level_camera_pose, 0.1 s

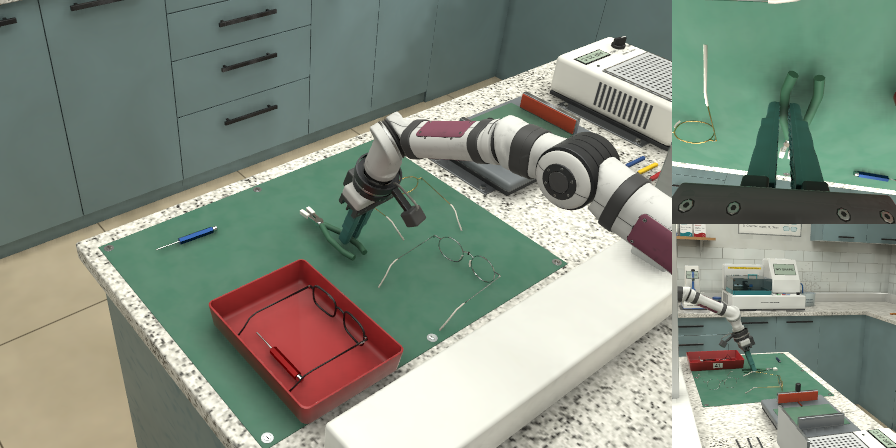R 54 740 931, -19 93 31, -76 5 -64, 9. Camera 771, 3 61 79, 100 -4 0
R514685483481593531424505436009

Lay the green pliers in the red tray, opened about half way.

R514677479482594529424505436000
